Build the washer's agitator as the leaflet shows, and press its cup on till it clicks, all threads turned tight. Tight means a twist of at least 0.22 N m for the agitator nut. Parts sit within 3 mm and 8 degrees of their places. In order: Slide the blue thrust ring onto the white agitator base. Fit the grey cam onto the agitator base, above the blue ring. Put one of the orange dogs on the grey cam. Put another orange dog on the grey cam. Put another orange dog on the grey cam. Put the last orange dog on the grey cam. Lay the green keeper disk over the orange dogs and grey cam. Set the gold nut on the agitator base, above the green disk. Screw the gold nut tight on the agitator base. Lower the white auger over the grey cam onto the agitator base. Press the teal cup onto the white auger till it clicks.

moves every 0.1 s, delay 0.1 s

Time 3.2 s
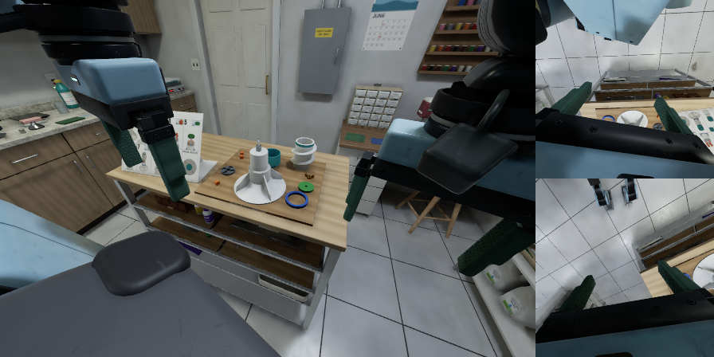C537 R539548282501600499420501560110e595504230 L462534297500600500420500560110e387495290 E537536

hold
B501501502
B502505506
B505509511
B508514516
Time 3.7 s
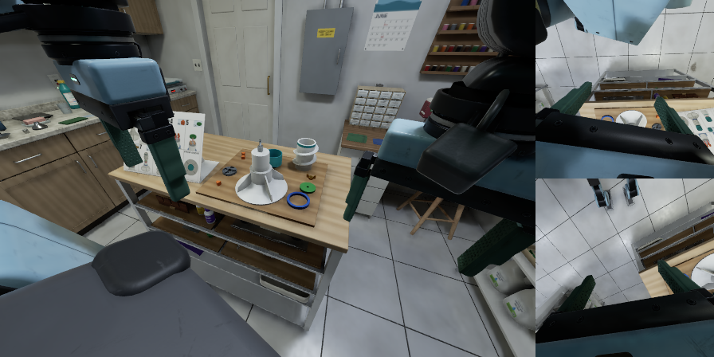C536 R539548282500600499420501560110e596505229 L461534297500600501420499560110e387495290 E537536

B510519522
B512523527
B513527532
B515530535
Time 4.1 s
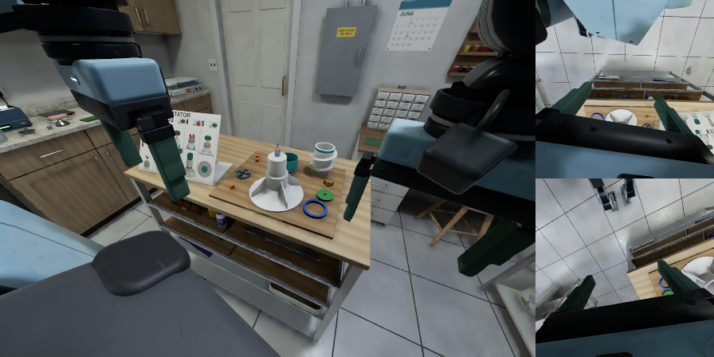C537 R539548282500600499420501560110e595504230 L461534297500600501420499560110e386495290 E537536

B516533538
B517535541
B518536543
B519537545
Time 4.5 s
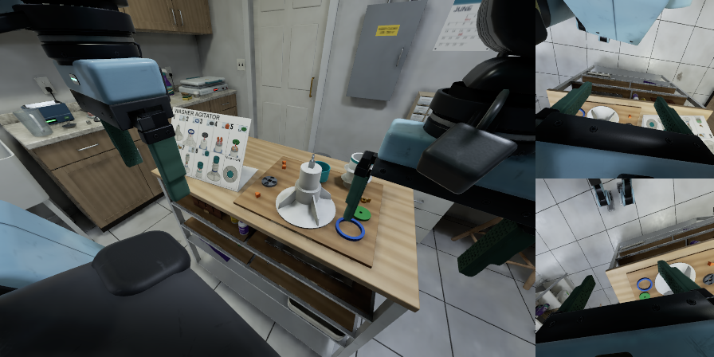C537 R539548282501600499420501560110e596504226 L461534297500600500420500560110e389495290 E537536

B519538545
B518538545
B518538543
B518536542
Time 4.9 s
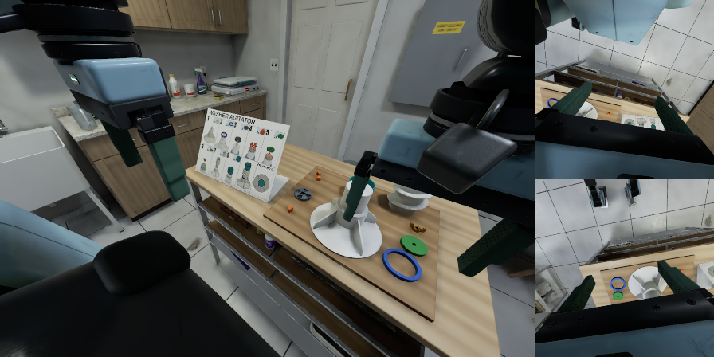C537 R539548282501600499420501560110e597504226 L462534297500600500420500560110e389495289 E537536

B517534540
B515531537
B514528533
B512524529
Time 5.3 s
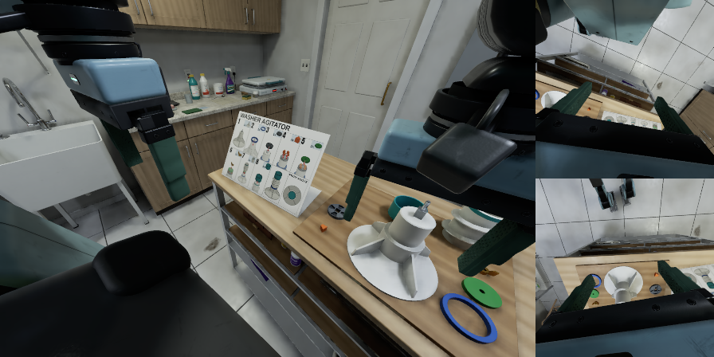C537 R539548282501600499420501560110e595504230 L462534297500600500420500560110e387495290 E537536

B510520524
B509516519
B507512514
B504507509
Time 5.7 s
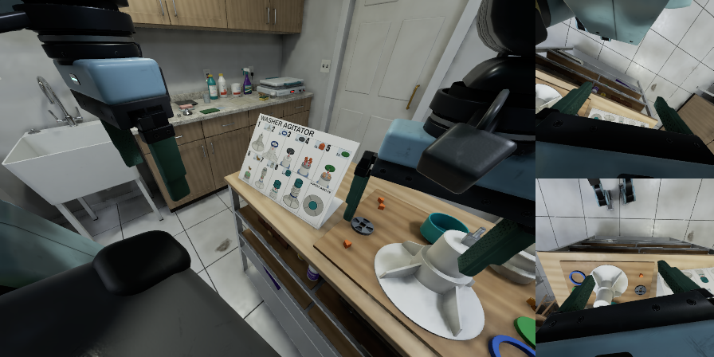C537 R539548282501600499420501560110e596504229 L462534297500600500420500560110e387495290 E537536

hold
hold
hold
hold
